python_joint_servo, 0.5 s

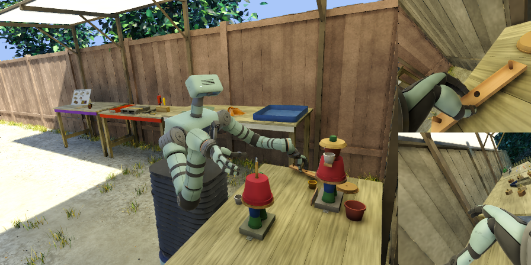R joints 50 36 34 119 46 -108 120, 576 -461 411, 93 25 -26, 26 -97 0, 81, tips 13 -22 96, 18 100 98, 4 101 98. L joints 36 47 -21 102 55 -120 140, 562 367 33, 19 -8 -98, -37 -93 0, 26, tips 13 -19 104, 17 -57 105, 4 -58 105. Torso joints 161. Base. Camera 903 -1121 728, -56 78 -28, 82 56 -8
right.servo_j([0.867, 0.620, 0.594, 2.082, 0.809, -1.888, 2.089])
right.gripper.move(0.081)
right.move_thumb(0.013, -0.022, 0.096)
right.move_index(0.018, 0.100, 0.098)
right.move_middle(0.004, 0.101, 0.098)
left.servo_j([0.626, 0.828, -0.362, 1.782, 0.956, -2.103, 2.450])
left.gripper.move(0.026)
left.move_thumb(0.013, -0.019, 0.104)
left.move_index(0.017, -0.057, 0.105)
left.move_middle(0.004, -0.058, 0.105)
torso.move(0.161)
base.move(0.000, 0.000, 0.000)

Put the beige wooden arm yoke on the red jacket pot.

right.servo_j([0.869, 0.621, 0.594, 2.082, 0.810, -1.890, 2.090])
right.move_thumb(0.013, -0.022, 0.097)
left.servo_j([0.750, 0.826, -0.304, 1.965, 1.213, -2.338, 2.416])
left.gripper.move(0.012)
left.move_thumb(0.015, -0.046, 0.096)
left.move_index(0.017, -0.040, 0.099)
left.move_middle(0.004, -0.049, 0.102)
